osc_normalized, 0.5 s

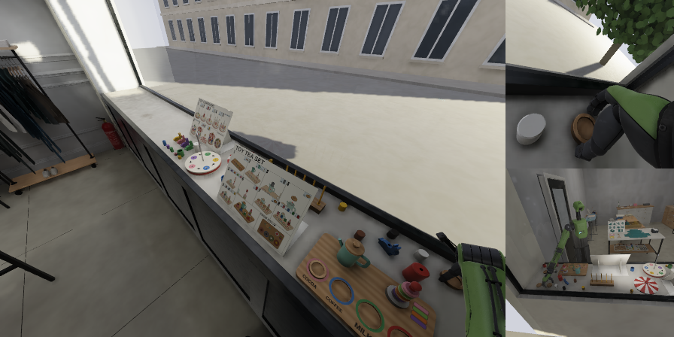R 556 -548 23, 0 0 -100, 38 -92 0, 68, tips 15 5 125, 24 88 126, 6 88 125, -10 40 66. Base. Camera 131 28 672, 73 26 -63, 34 -94 0

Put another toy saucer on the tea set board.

[-0.001, -0.003, -0.013, 0.007, 0.000, 0.009, -0.39, -0.001, 0.014, 0.000, 0.001, -0.018, 0.000, 0.000, -0.011, 0.000, 0.000, 0.000, 0.000, 0.000, 0.000, 0.000]
